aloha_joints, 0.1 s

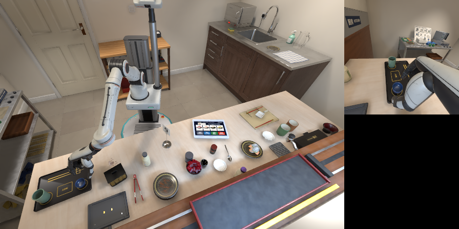R joints 5 42 79 -74 61 120, 800 -223 131, 42 -13 -90, -16 -98 6, 44, tips 21 21 177, 21 111 178, 9 62 105, -14 57 94, -31 55 85. Torso joints 423. Base. Camera 1163 284 985, -70 1 -72, 1 100 0
[0.089, 0.732, 1.387, -1.293, 1.071, 2.100, 0.32, 0.021, 0.021, 0.177, 0.021, 0.111, 0.178, 0.009, 0.062, 0.105, -0.014, 0.057, 0.094, -0.031, 0.055, 0.085, 0.423, 0.000, 0.000, 0.000]

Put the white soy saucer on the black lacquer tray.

[0.035, 0.628, 1.492, -1.319, 1.013, 2.062, 0.32, 0.021, 0.021, 0.177, 0.021, 0.112, 0.178, 0.009, 0.062, 0.105, -0.014, 0.058, 0.094, -0.030, 0.056, 0.084, 0.423, 0.000, 0.000, 0.000]
